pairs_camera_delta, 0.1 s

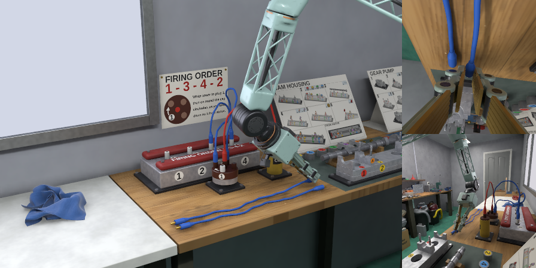R 368 136 1591, 66 53 53, -47 -25 84, 14. Camera 653, -3 -96 -29

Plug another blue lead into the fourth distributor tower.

position x=-12 y=-27 z=-14 rotation rx=-1.7 ry=+3.9 rz=+4.6 grip=-13
